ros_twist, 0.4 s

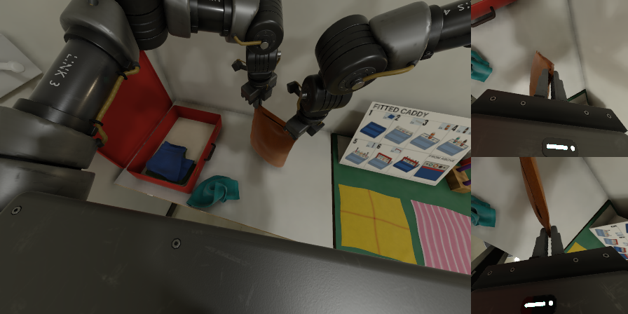R 487 -124 1098, 30 -4 -95, 71 -66 25, 8. L 609 14 1099, 30 -4 -95, 70 -66 25, 8. Base. Head 10 58. Camera 118 11 1499, 52 9 -85, 17 -98 0

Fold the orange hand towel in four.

right_twist: {linear: {x: 0.112, y: 0.075, z: 0.024}, angular: {x: -0.21, y: -0.06, z: 0.54}}
right_gripper: {position: 0.005}
left_twist: {linear: {x: 0.020, y: 0.126, z: 0.025}, angular: {x: -0.19, y: -0.08, z: 0.54}}
left_gripper: {position: 0.005}
cmd_vel: {linear: {x: 0.000, y: 0.000}, angular: {z: 0.000}}
head: {pan: 0.00, tilt: 0.00}
